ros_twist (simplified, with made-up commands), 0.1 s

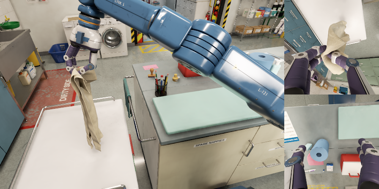R 546 -225 422, 0 0 -100, 0 100 0, 126, tips 0 -75 146, 12 74 147, -12 74 147. L 367 783 420, -13 36 -92, -49 -83 -26, 0, tips 0 -4 142, 12 -17 145, -12 -16 146. Camera -136 678 676, 79 -15 -59, -21 -98 -3

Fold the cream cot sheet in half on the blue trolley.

right_twist: {linear: {x: 0.000, y: 0.000, z: 0.000}, angular: {x: 0.00, y: 0.00, z: 0.00}}
right_gripper: {position: 0.126}
right_thumb: {thumb_x: 0.000, thumb_y: 0.000, thumb_z: 0.000}
right_index: {index_x: 0.000, index_y: 0.000, index_z: 0.000}
right_middle: {middle_x: 0.000, middle_y: 0.000, middle_z: 0.000}
left_twist: {linear: {x: -0.044, y: -0.023, z: -0.007}, angular: {x: -0.30, y: 0.59, z: -1.04}}
left_gripper: {position: 0.000}
left_thumb: {thumb_x: 0.000, thumb_y: 0.000, thumb_z: 0.000}
left_index: {index_x: 0.000, index_y: 0.000, index_z: 0.000}
left_middle: {middle_x: 0.000, middle_y: 0.000, middle_z: 0.000}
